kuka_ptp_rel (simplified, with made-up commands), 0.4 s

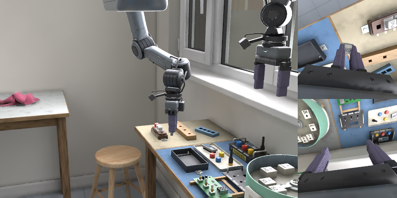R joints 89 89 -109 128 -74 -12 127, 293 -418 325, 0 0 -100, 0 100 0, 94. L joints 15 17 -77 95 -63 -69 106, 163 6 77, 0 -1 -100, 53 85 -1, 17. Torso joints 621. Base. Camera -331 -1217 534, 29 92 -25, 95 -30 0

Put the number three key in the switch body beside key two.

R: PTP_REL {A1 -0.06, A2 -0.06, A3 -0.05, A4 -0.01, A5 0.10, A6 -0.05, A7 0.03}
L: PTP_REL {A1 7.02, A2 8.74, A3 -8.18, A4 9.90, A5 -4.51, A6 5.55, A7 -21.80}
L: GRIP(6.9)
